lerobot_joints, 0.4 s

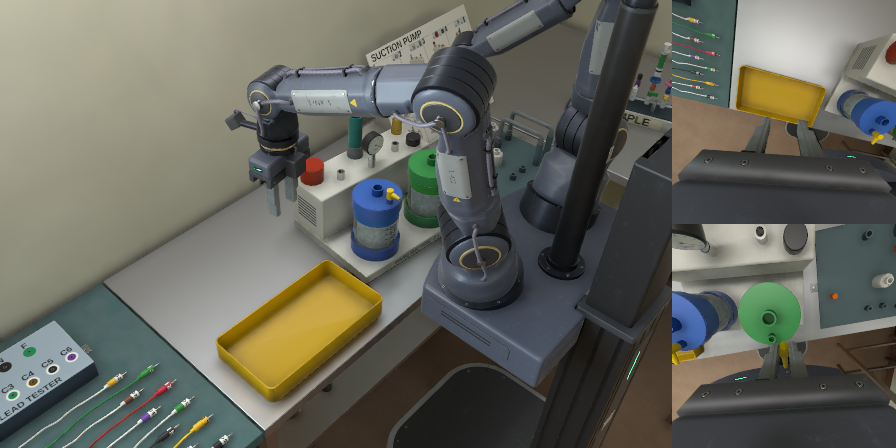R joints -80 24 -55 125 2 49 29, 304 -85 234, 0 -1 -100, -9 -100 1, 13. L joints 47 0 30 103 -20 73 -2, 350 377 324, -1 0 -100, 17 -99 0, 39. Torso joints 580. Base. Camera -383 999 1121, 52 -54 -66, -72 -70 0
{"right_j1.pos": -79.5, "right_j2.pos": 24.3, "right_j3.pos": -55.3, "right_j4.pos": 125.3, "right_j5.pos": 1.7, "right_j6.pos": 49.0, "right_j7.pos": 29.0, "right_grip.pos": 12, "left_j1.pos": 46.9, "left_j2.pos": -0.2, "left_j3.pos": 29.9, "left_j4.pos": 103.0, "left_j5.pos": -20.0, "left_j6.pos": 72.5, "left_j7.pos": -1.8, "left_grip.pos": 35, "t1.pos": 580.1, "forward.pos": 0.0, "left.pos": 0.0, "turn_left.pos": 0.0}

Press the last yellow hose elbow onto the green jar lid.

{"right_j1.pos": -78.6, "right_j2.pos": 28.8, "right_j3.pos": -52.6, "right_j4.pos": 123.9, "right_j5.pos": 6.5, "right_j6.pos": 47.4, "right_j7.pos": 28.7, "right_grip.pos": 0, "left_j1.pos": 47.0, "left_j2.pos": -0.2, "left_j3.pos": 29.9, "left_j4.pos": 103.0, "left_j5.pos": -20.0, "left_j6.pos": 72.5, "left_j7.pos": -1.9, "left_grip.pos": 35, "t1.pos": 580.0, "forward.pos": 0.0, "left.pos": 0.0, "turn_left.pos": 0.0}
